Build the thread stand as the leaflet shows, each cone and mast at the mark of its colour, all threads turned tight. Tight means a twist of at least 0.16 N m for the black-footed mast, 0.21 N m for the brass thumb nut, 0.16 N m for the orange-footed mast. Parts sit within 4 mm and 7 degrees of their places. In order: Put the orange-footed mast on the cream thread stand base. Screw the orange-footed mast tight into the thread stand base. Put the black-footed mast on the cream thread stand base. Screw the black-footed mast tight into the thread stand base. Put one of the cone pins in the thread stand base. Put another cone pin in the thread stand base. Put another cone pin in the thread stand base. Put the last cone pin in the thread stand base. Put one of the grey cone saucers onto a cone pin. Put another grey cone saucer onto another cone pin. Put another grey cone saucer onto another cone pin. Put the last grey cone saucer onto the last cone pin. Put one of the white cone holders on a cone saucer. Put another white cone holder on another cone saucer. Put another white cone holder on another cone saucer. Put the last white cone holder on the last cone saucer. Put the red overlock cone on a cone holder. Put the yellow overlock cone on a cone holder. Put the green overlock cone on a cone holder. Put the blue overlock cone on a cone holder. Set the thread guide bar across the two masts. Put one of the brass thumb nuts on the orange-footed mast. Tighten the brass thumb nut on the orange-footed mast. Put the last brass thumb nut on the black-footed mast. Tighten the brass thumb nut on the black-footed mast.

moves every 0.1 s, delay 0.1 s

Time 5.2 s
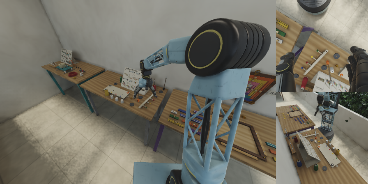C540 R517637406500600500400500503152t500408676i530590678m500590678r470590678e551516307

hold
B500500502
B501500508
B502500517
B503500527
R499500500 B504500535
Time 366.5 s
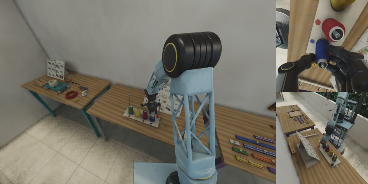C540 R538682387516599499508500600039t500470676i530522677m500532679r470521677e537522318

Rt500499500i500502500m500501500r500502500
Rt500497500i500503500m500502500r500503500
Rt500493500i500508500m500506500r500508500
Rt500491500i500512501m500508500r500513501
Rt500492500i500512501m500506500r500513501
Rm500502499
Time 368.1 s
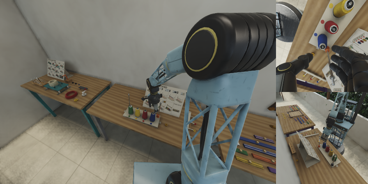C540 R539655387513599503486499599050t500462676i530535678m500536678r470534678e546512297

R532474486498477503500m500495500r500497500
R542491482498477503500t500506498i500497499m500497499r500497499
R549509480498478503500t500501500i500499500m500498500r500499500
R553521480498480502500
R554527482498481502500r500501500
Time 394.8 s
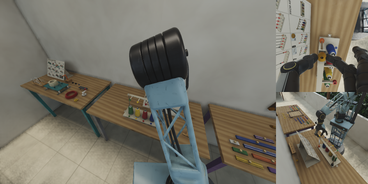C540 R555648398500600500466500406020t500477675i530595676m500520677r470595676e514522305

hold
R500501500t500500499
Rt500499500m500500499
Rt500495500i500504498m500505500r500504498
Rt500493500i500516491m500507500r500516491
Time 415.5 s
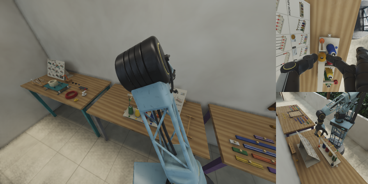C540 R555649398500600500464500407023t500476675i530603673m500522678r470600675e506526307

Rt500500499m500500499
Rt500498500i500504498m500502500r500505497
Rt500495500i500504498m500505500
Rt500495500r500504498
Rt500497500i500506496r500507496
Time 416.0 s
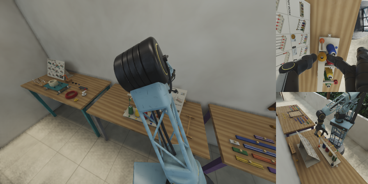C540 R555648398500600500465500406029t500473675i530606671m500525678r470604672e505527307

R500500500500498500500i500509494r500513491
R500500500500483500500t500499501i500507495m500501500r500515489
R500499499500464500500i500511492
R501499499500454500500t500499501r500509493
R501499500500452500500i500509492
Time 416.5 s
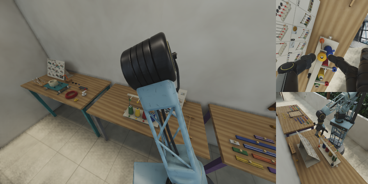C540 R555648398500600500500500400035t500470676i530616664m500528678r470620661e510524306

R500500501501452500500i500507494r500503497
R500500500501452500500
R500499499501453500500r500503497
R500499500500454500500
R500499500500454500500
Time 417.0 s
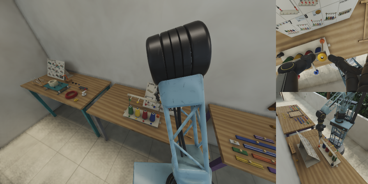C540 R555648398500600500579500438035t500470676i530625657m500528678r470621660e523519304

R500500500500455500500
R501500500500455500500r500504496
R500499500500455500500
R500499500500456501500
R500500499500456501500
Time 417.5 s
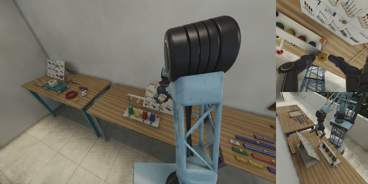C540 R555648398500600500598500520035t500470676i530625657m500528678r470622659e532516303

R501500500501456500500r500503498
R500500500501457500500
R500500499500457500500
R500500500500457500500e507499500
R500499500500456500500
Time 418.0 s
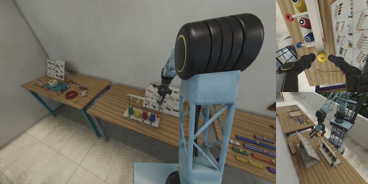C540 R555649398500600500552500586035t500470676i530625657m500528678r470624657e539515302

R500499500500456500500
R501500500500457500500
R501500500500457500500
R500500500500457500500
R500500500500456500500
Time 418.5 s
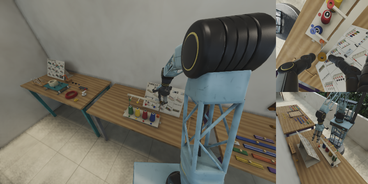C540 R555648398500600500472500596035t500470676i530625657m500528678r470625657e544514302

R500500500500456500500
R500500500500457500500
R500500500500457500500
R500500500500456500500
R500499499500456500500
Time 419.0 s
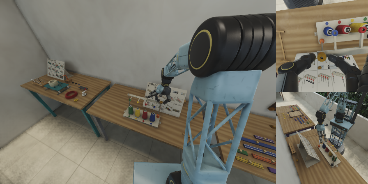C540 R555649398500600500410500544035t500470676i530625657m500528678r470625657e549514302

R500499500500457500500
R500500500500457500500e504500500
R500500500500456500500
R500500500500456500500
R501500500500457500500
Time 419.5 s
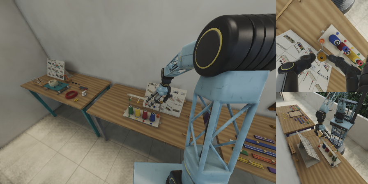C540 R555648398500600500410500455035t500470676i530625657m500528678r470625657e553513302

R501500500500457500500
R500500500500456500500
R499500500500461500500
R500500500500470500500
R500500500500477500500
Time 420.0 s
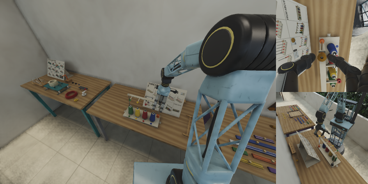C540 R555648398500600500464500407035t500470676i530625657m500528678r470625657e557514302

R500500500500480500500
R500500500500481500500
R500499500500485500500
hold
hold
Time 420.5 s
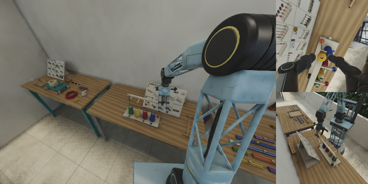C540 R555648398500600500492500400035t500470676i530625657m500528678r470625657e558514302

hold
R500501500
Rt500502500m500499500
Rt500506500m500495500
Rt500509500m500492500
Rt500505500m500490500
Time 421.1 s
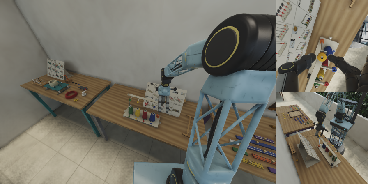C540 R555649398500600500492500400030t500473676i530625657m500525678r470625657e558514302

Rt500501500m500496500
Rt500510496i500498502m500487495r500497503
Rt500520492i500495505m500472487r500493506
Rt500528487i500491507m500461479r500493506
R500500500500501500500i500492507m500462480r500492506
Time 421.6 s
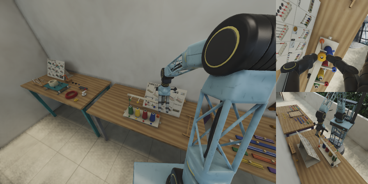C540 R555649398500600500492500400022t500476676i530623659m500521678r470622659e558514302

R501500500500511500500t500527488i500492506m500462480r500492506
R501499499500523500500t500522491i500492506m500468485r500492506
R500499499500533500500t500520493i500492505m500471487r500492505
R500499499500540500500t500523491i500492505m500467484r500492505
R500499499500543500500t500525489i500493505m500463481r500492505
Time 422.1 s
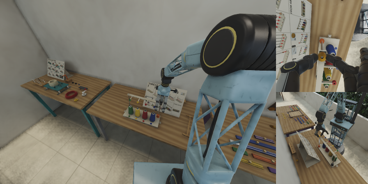C540 R555649398500600500462500407021t500477675i530610669m500521677r470610668e557514302

R500500499500544500500t500527488i500492504m500462480r500492505
R501499499500544500500i500496502r500493504
R500499499500544500500i500500499
R500499499500543500500i500497501
R500499499500543500500
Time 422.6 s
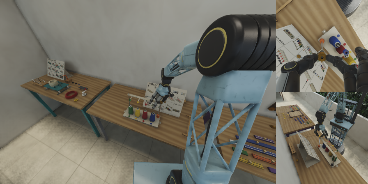C540 R555649398500600500406500465020t500477675i530602673m500520677r470599675e554514302

R500499499500544500500i500494503r500498500
R500499499500544500500
R500499499500544500500i500496501r500498501
R499499499500543500500r500498501
R499499499500543501500
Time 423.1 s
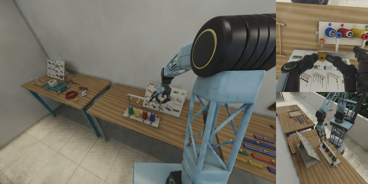C540 R555649398500600500410500544020t500478675i530595676m500521677r470597675e550514302

R499499499500544501500
R500499499499544500500
R499500500499543500500
R499500500500543500500
R500499500500543500500
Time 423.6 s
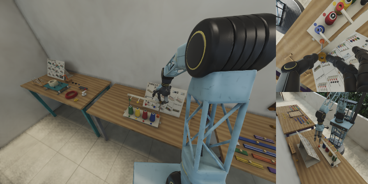C540 R555649398500600500471500596019t500478675i530594676m500521677r470595676e546514302

R500499500500543500500e488501500
R500500500500543500500
R499499500500543500500
R500499500500543500500
R500500500500543500500
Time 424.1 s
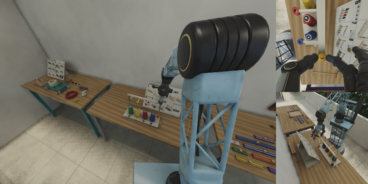C540 R555649398500600500550500586019t500478675i530594676m500521677r470595676e541515303

R500499500500544500500
R500499500500544500500
R500500500500544500500
R500500500500544500500
R500499500500545500500e484503501
